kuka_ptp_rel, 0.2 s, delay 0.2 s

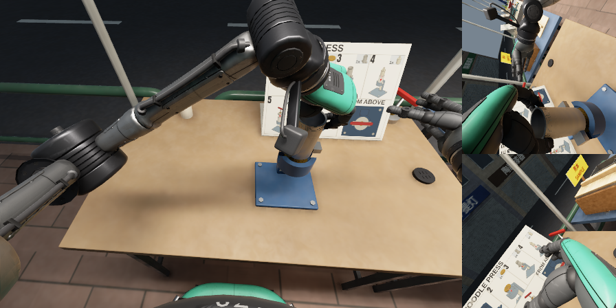R joints -10 13 27 136 27 -47 84, 481 -353 260, 85 51 -16, 50 -86 -9, 96, tips 15 -12 123, 21 106 124, 4 106 125, -13 107 122, -28 104 102. L joints 67 11 -58 113 49 -83 -16, 413 -132 266, 48 0 -88, -1 100 0, 49, tips 15 -13 125, 24 -77 126, 6 -77 125, -10 -43 56, -22 -42 51. Torso joints 293. Base. Head 3 47. Camera 112 4 523, 63 4 -78, 6 -100 0

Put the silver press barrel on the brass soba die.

L: PTP_REL {A1 -0.70, A2 0.40, A3 -0.45, A4 0.04, A5 -0.54, A6 0.73, A7 -0.22}
L: GRIP(34.5)
